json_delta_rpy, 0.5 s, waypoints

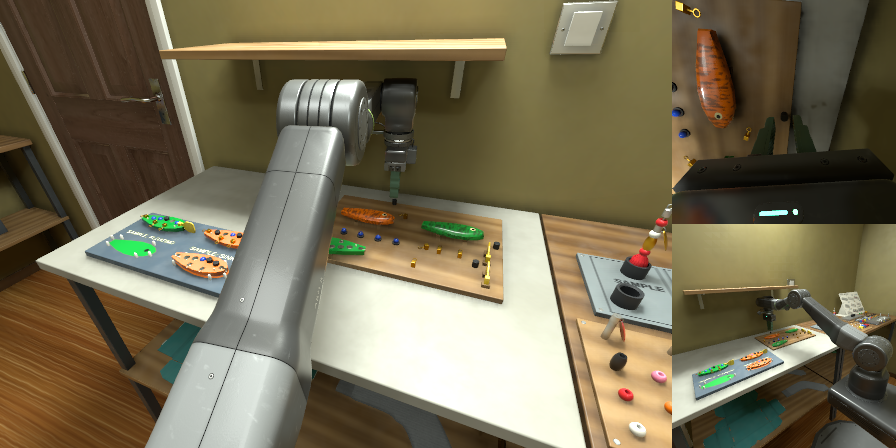R 811 35 53, 0 0 -100, 99 14 0, 24. Base. Camera 67 -121 421, 78 34 -53, 38 -93 -3

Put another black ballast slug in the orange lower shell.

{"arm": {"position": {"x": 0.2, "y": -2.0, "z": -21.7}, "rotation": {"roll": -0.1, "pitch": -0.2, "yaw": -0.1}}, "base": {"forward": -0.1, "left": 0.0, "turn_left": 0.0}}
